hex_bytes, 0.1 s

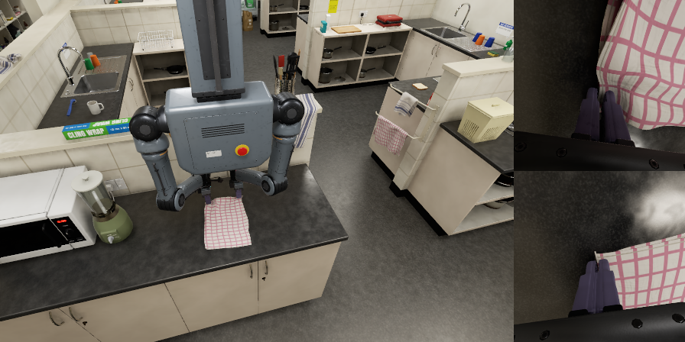R -112 1210 1086, 2 99 -10, 23 -10 -97, 3. L -288 1224 1057, 2 100 -9, 18 -9 -98, 9. Base. Camera 2139, 0 68 73, 100 0 0

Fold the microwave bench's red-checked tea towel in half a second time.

800800800800800800FFF7FA805801800800800EB2800800800
